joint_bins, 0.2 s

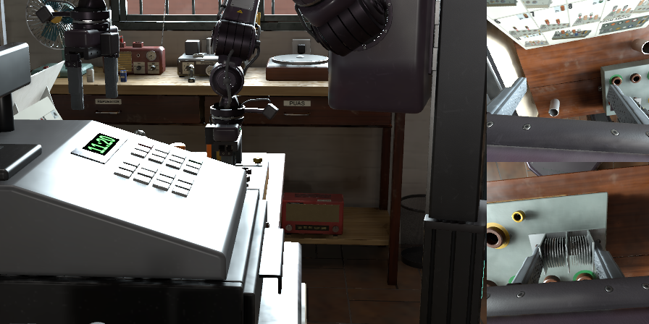R joints 108 -6 -117 104 -58 11 5, 336 76 113, -1 0 -100, -24 97 0, 62. L joints -35 143 34 96 -70 38 134, 508 300 314, 0 0 -100, -2 -100 0, 110. Torso joints 806. Base. Camera -175 1540 561, 30 -92 -26, -95 -31 0

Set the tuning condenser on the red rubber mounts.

126 127 126 127 129 126 127 113 128 128 128 128 128 128 128 255 128 128 128 128
